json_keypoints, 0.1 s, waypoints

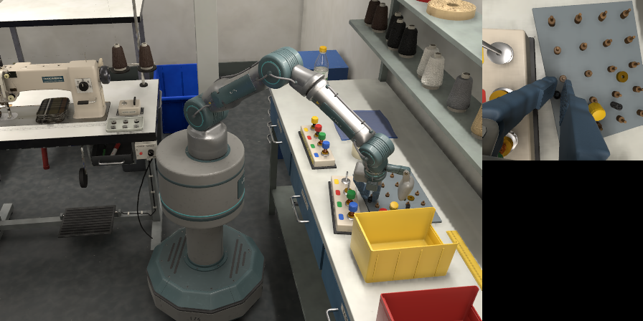R 623 -268 26, 13 35 -93, 96 -27 3, 12. Camera 357 -1580 1025, -10 82 -56, 99 12 0
{"arm": {"points": [607.9, -310.1, 137.4, 608.0, -263.7, 25.6, 638.4, -272.2, 26.6]}}

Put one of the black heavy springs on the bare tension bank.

{"arm": {"points": [608.1, -308.9, 147.3, 608.9, -264.0, 35.1, 637.3, -271.9, 36.0]}}
